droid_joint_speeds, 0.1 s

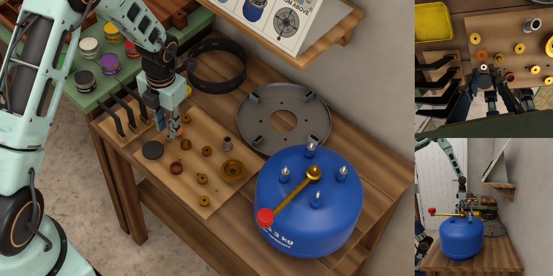R joints -25 49 -5 106 10 25 0, 472 166 70, 0 0 -100, 21 -98 0, 26. Torso joints 390. Camera -5 -518 1214, 38 43 -82, 73 -68 -2

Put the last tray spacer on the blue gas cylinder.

[0.02, 0.16, 0.03, -0.07, 0.01, -0.09, -0.01, 0.81, -0.001]
